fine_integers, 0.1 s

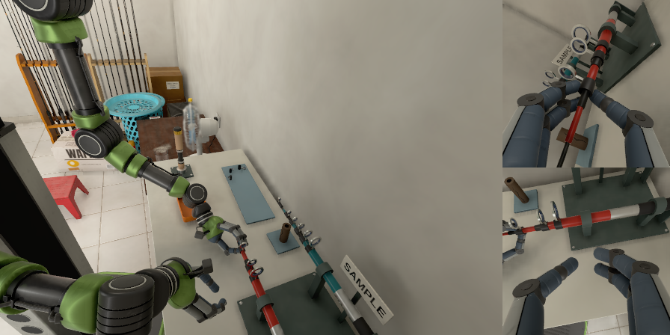R 482 -181 177, 61 16 -78, 28 -96 2, 20, tips 0 -19 145, 12 18 146, -12 17 147. L 540 17 82, 80 -59 7, -16 -33 -93, 7, tips 0 13 145, 12 -15 147, -12 -8 145. Base. Camera 512 -446 747, 5 79 -61, 100 0 9
48206,-18075,17723,-28619,-4224,-10141,1963,0,-1915,14542,1151,1788,14618,-1151,1727,14674,54025,1733,8154,-11494,15121,-19580,711,0,1272,14513,1152,-1520,14658,-1151,-779,14454,0,0,0

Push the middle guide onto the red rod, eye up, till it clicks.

48206,-18058,17724,-28622,-4228,-10141,1975,0,-1957,14579,1151,1799,14612,-1151,1762,14685,54162,1409,8188,-11495,15118,-19578,0,0,722,14314,1152,-669,14351,-1152,-812,14485,-1,-8,-2
